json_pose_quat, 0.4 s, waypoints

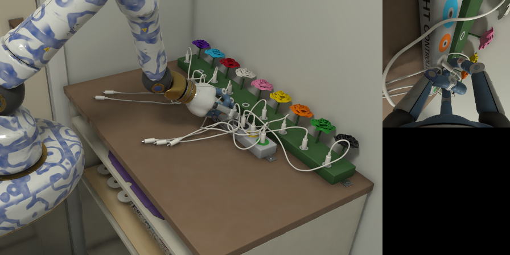R 630 -41 899, 82 -16 -55, 49 -32 81, 26, tips 0 29 102, 15 8 146, -15 9 146. Base. Camera -67 -922 1585, 45 70 -55, 85 -52 4
{"arm": {"position": [0.630, -0.041, 0.899], "rotation": [0.330, 0.738, 0.481, 0.338], "gripper": 0.026, "thumb": [0.000, 0.029, 0.102], "index": [0.015, 0.008, 0.146], "middle": [-0.015, 0.009, 0.146]}, "base": [0.000, 0.000, 0.000]}

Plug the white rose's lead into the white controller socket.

{"arm": {"position": [0.629, -0.038, 0.919], "thumb": [0.000, 0.028, 0.102]}}
